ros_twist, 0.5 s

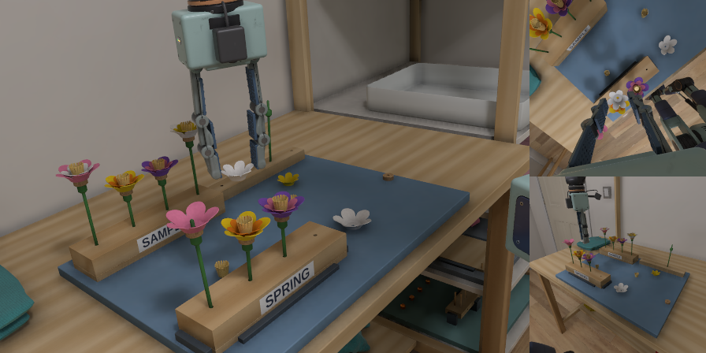R 361 353 222, 1 0 -100, -5 -100 0, 46. Base. Camera -259 545 470, 86 -32 -40, -38 -92 -10

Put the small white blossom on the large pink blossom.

twist: {linear: {x: -0.085, y: 0.098, z: 0.023}, angular: {x: -0.01, y: 0.00, z: -0.07}}
gripper: {position: 0.046}
cmd_vel: {linear: {x: 0.000, y: 0.000}, angular: {z: 0.000}}
